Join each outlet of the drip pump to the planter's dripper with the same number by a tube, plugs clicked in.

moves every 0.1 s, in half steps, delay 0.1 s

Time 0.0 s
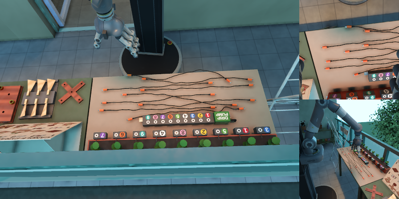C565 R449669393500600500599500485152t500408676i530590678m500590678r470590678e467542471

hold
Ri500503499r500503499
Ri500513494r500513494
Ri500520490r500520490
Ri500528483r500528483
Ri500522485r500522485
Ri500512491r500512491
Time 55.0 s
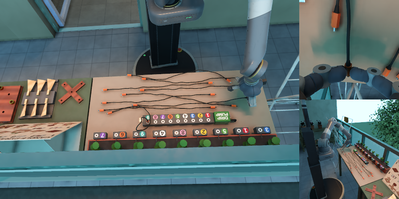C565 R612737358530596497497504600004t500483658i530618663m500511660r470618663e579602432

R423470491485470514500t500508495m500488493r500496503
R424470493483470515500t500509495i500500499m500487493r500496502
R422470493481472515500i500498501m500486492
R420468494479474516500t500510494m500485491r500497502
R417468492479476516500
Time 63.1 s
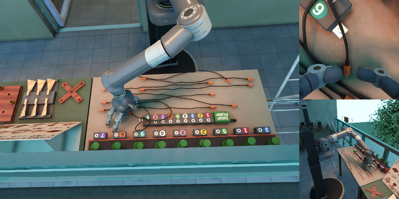C565 R454743342511598485428498430022t500477658i530624657m500522660r470624657e529632385

R502512499514496513500e475446508
R499504496e475452508
R500504500501498504500e486478504
hold
hold
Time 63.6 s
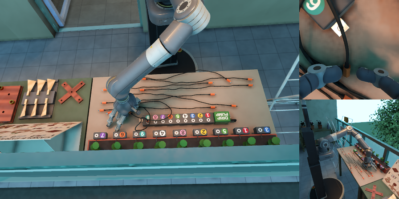C565 R454746342502600495431498428022t500477658i530624657m500522660r470624657e526625386

R500498500
hold
R502502499502496499500
R500506500502488499500
R500508500502482501500
R499508498501482502500
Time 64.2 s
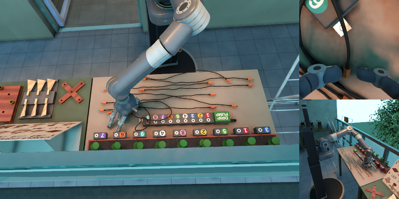C565 R454747342502600496435499424022t500477658i530624657m500522660r470624657e526626386

R501508498501486502500
hold
hold
hold
Rt500507500m500495500
hold
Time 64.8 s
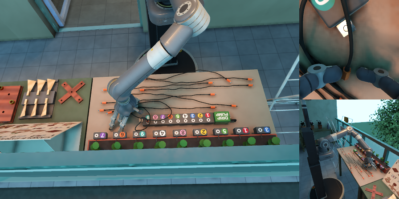C565 R454748342501600497442498419022t500477658i530624657m500522660r470624657e526627386

Rm500495500
Rt500504500m500495500
Rm500495500
Rt500498500m500499500
Rt500504496i500498503m500490494r500497503
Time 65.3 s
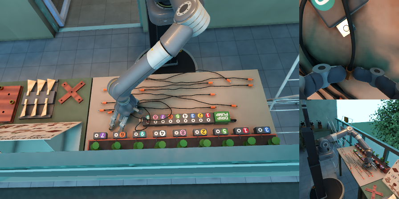C565 R454748342501600497442498419009t500483658i530624657m500515661r470624657e526627386

Rt500511492i500495504m500481487r500495504
Rt500516490i500493506m500475483r500493506
Ri500492506m500477485r500492506
Rt500516491i500492506m500476485r500492506
Ri500492506r500492506
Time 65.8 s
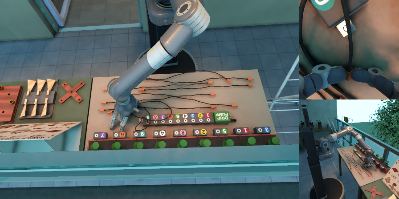C565 R454748342501600497442498419005t500484657i530618662m500513658r470618662e526627386

Ri500492505r500492505
Ri500492505r500492505
R500498500i500492505r500492505
R501494502i500492505r500492505
R501488502i500492505r500492505
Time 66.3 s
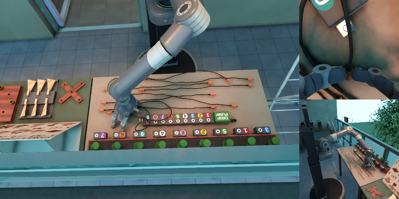C565 R454748342501600497442498419005t500484657i530606670m500513658r470608669e526627386

R500482500i500491504r500492504
R499476498r500493504
R498468501
R498472501i500499501r500496502
hold
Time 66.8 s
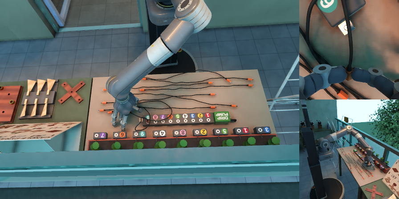C565 R454743342501600497442498419005t500484657i530595676m500513659r470598675e527623387

hold
hold
hold
R504494501494500500500
R506490500483502498500
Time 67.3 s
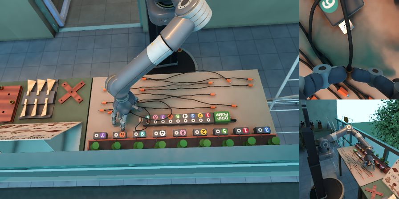C565 R454741342501600497442498419005t500484657i530595676m500513659r470594677e527622387

R509486502475504498500
R509484504468504498500
R511482503466506496500
R511480503466506494500e487456520
R511482503466506494500e484462519
